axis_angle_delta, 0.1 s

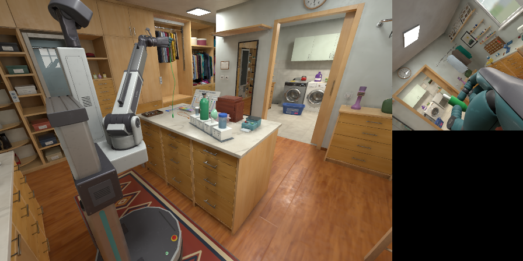R 654 357 1654, 92 38 -1, 38 -92 0, 0, tips 18 37 104, 19 61 104, 7 32 70, -8 29 64, -17 30 56. Base. Camera -195 -906 1475, 61 70 -39, 75 -67 -3

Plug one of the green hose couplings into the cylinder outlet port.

position: 0.1 -0.1 0.0; rotation: 0.06 0.99 -0.15 0.2; thumb: 0.1 1.3 -0.9; index: 0.2 -1.1 -0.7; middle: 0.0 0.0 -0.1; ring: 0.0 0.0 -0.1; little: 0.1 0.0 0.1
base: 0.4 5.1 -0.7
